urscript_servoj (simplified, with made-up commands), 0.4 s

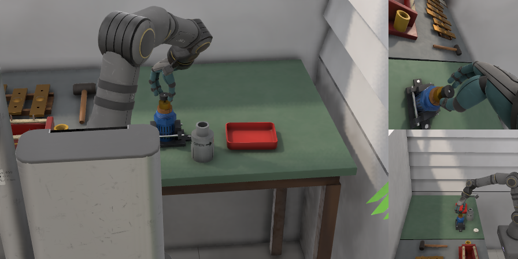R joints 41 14 10 104 39 55 -90, 462 -134 138, -1 -1 -100, 80 60 -1, 33, tips 12 17 104, 20 62 105, 5 62 106. Torso joints 475. Base. Camera -970 -88 935, 84 -7 -53, -9 -100 -1
servoj([0.7177, 0.2458, 0.1729, 1.8124, 0.6880, 0.9562, -1.5706])
rq_move(152)
set_thumb([0.012, 0.017, 0.104])
set_index([0.020, 0.062, 0.105])
set_middle([0.005, 0.062, 0.106])
set_torso([0.475])
set_base([0.000, 0.000, 0.0000])

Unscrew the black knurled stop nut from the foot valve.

servoj([0.5473, 0.0103, 0.1484, 2.1009, 0.2673, 0.4110, -0.3886])
rq_move(150)
set_base([0.000, 0.000, -0.0004])
